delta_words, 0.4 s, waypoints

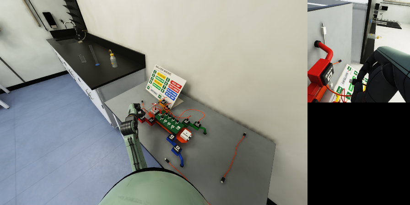R -88 582 521, 59 49 64, -70 -8 71, 1, tips 22 40 129, 24 67 131, 8 54 76, -13 52 67. Base. Head 0 44. Camera 736, 0 69 72, 100 0 0

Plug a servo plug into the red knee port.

R down 27 near 3 tipaway 0 close 1t501504498i501496497m500500501r500500501 B500500500
